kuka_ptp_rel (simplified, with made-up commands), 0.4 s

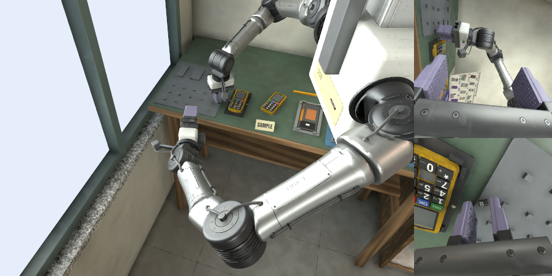R joints 18 69 -53 119 55 -73 121, 332 -370 895, 0 0 -100, 96 27 0, 23. L joints 67 25 -105 93 20 31 132, 445 -81 1045, -12 -99 0, 0 0 100, 94. Torso joints 467. Base. Camera 433 661 1787, -3 -67 -74, -100 4 1

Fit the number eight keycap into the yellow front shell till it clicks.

R: PTP_REL {A1 -0.52, A2 -1.04, A3 -0.35, A4 -1.65, A5 -0.90, A6 0.85, A7 -0.25}
